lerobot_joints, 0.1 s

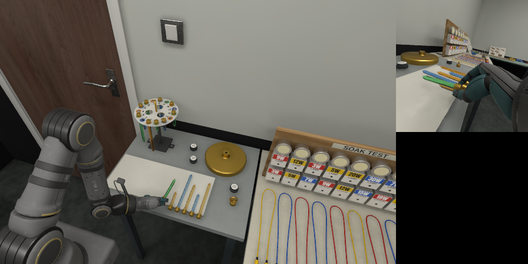R joints 1 46 0 143 52 -71 48, 382 -147 46, 62 -24 -75, 1 -95 31, 3, tips 13 28 104, 13 53 104, 5 34 53. Torso joints 579. Base. Camera -36 -402 847, 69 21 -69, 30 -95 1
{"j1.pos": 1.3, "j2.pos": 45.5, "j3.pos": 0.0, "j4.pos": 143.5, "j5.pos": 52.5, "j6.pos": -71.0, "j7.pos": 47.6, "grip.pos": 4, "thumb_x.pos": 13.1, "thumb_y.pos": 27.9, "thumb_z.pos": 104.0, "index_x.pos": 13.1, "index_y.pos": 53.0, "index_z.pos": 104.5, "middle_x.pos": 4.7, "middle_y.pos": 33.8, "middle_z.pos": 53.3, "t1.pos": 579.1, "forward.pos": 0.0, "left.pos": 0.0, "turn_left.pos": 0.0}

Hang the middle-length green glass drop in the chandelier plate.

{"j1.pos": -0.6, "j2.pos": 39.8, "j3.pos": -2.7, "j4.pos": 140.9, "j5.pos": 55.2, "j6.pos": -68.7, "j7.pos": 33.2, "grip.pos": 0, "thumb_x.pos": 14.3, "thumb_y.pos": 38.6, "thumb_z.pos": 100.7, "index_x.pos": 14.5, "index_y.pos": 42.0, "index_z.pos": 101.5, "middle_x.pos": 4.7, "middle_y.pos": 33.7, "middle_z.pos": 53.3, "t1.pos": 579.1, "forward.pos": 0.0, "left.pos": 0.0, "turn_left.pos": 0.0}
